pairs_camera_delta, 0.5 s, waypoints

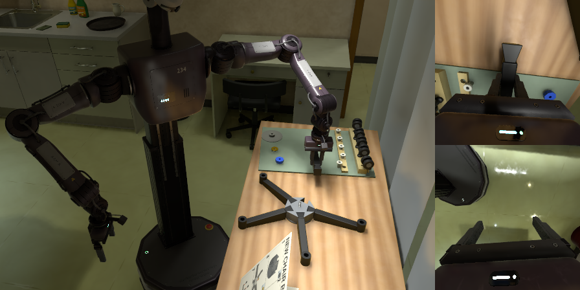R -409 374 1454, 4 82 58, -5 58 -81, 110. L 424 73 1683, 4 81 58, -99 -3 11, 25. Base. Camera 1127, -4 -82 -58

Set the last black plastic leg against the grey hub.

R: position x=+0 y=+0 z=+0 | L: position x=-34 y=+89 z=-108 rotation rx=+1.1 ry=+27.3 rz=+19.1 grip=-25
